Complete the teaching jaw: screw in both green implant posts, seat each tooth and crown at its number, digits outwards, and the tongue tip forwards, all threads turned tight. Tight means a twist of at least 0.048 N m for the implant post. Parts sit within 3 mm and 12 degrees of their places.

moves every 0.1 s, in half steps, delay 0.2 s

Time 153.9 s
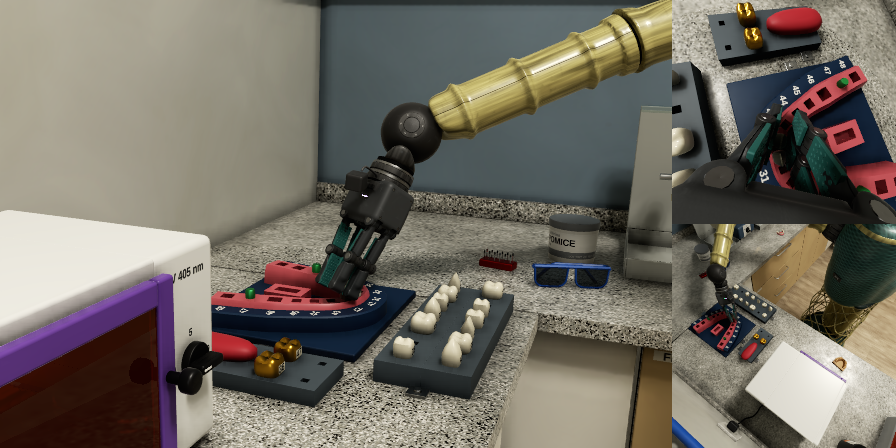C513 R503576495459586470441500581017e638479510

R501500499500500500512
hold
hold
hold
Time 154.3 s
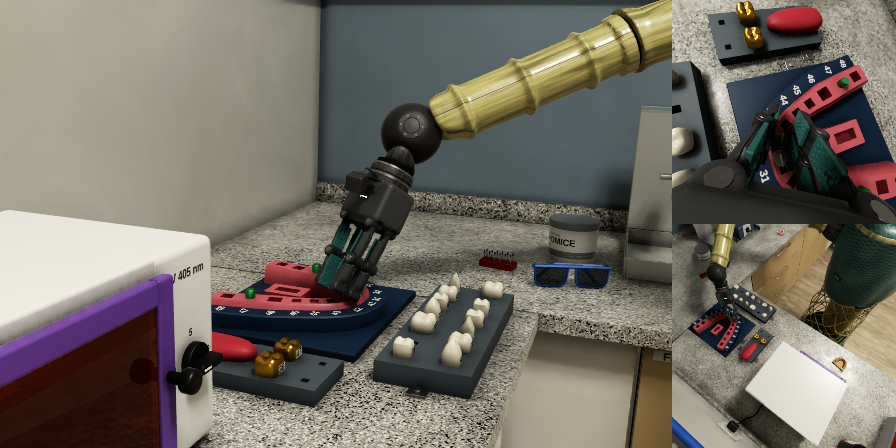C513 R503576495459586470441500581028e638479510

R499496499
R499490499
R499480499
R499470499
R505458490500496500500
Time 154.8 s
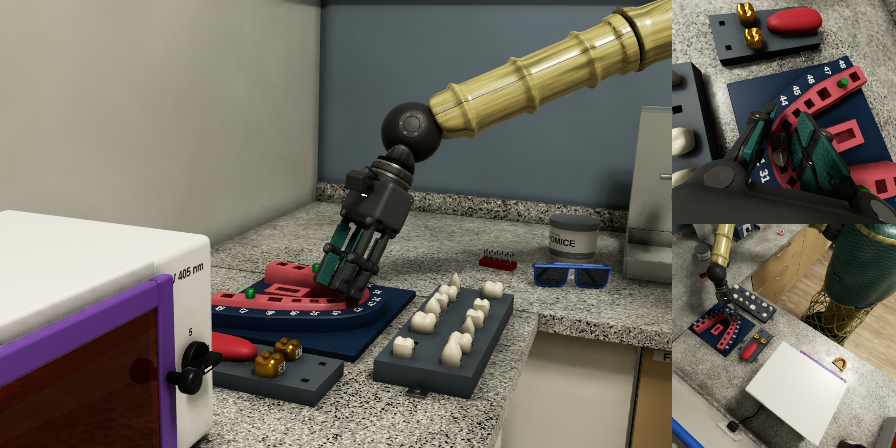C513 R503575495459586470441500581029e638478510

R516446475500492500500
R532450452500484500500e533486498
R551474425500474500500e538498501
R562496410500470500500e537504502
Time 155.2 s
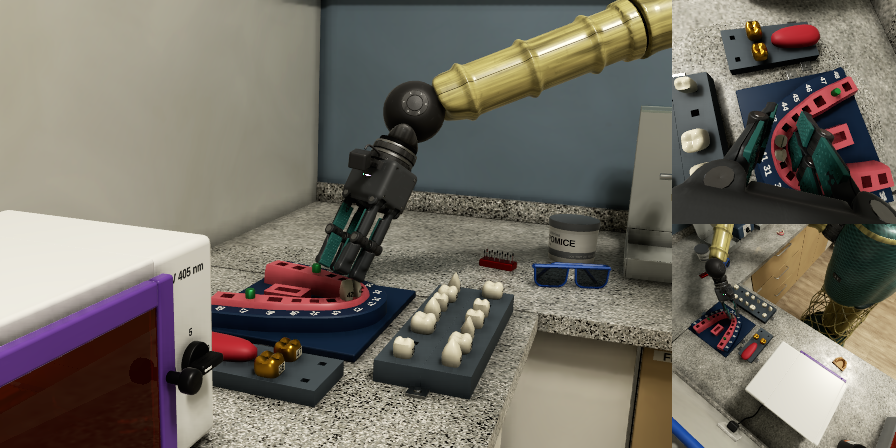C513 R505567492460586469439500579029e641474509

R565504404499468499500e534506502
R565504402499466499500e525506501
R565506402499466499500e523506501
R563506406500466500500e517506501
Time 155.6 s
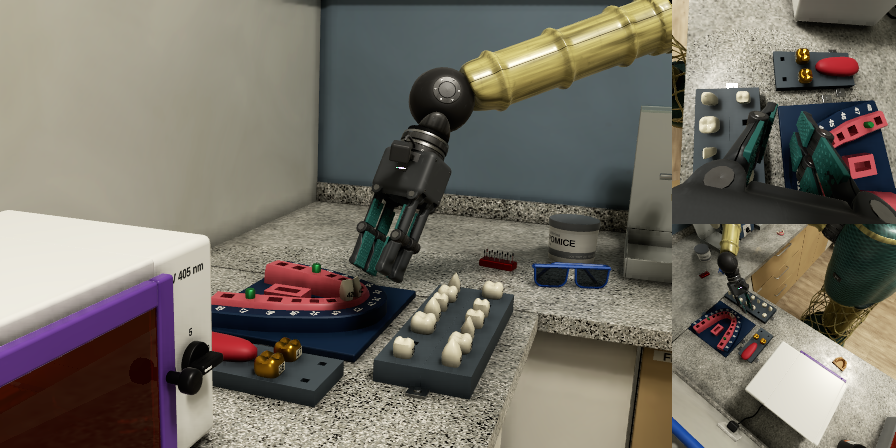C513 R517564474467586462424500565029e649474509

R562512410499468499500e514508504
R549520429499474499500
R528534459499484499500
R511534482
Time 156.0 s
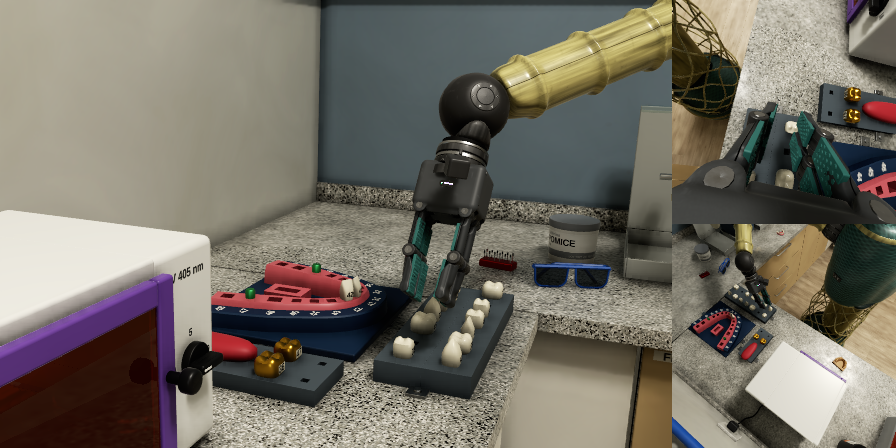C513 R530565454478586455410500545029e653475509

R503520495
R500508497
hold
hold
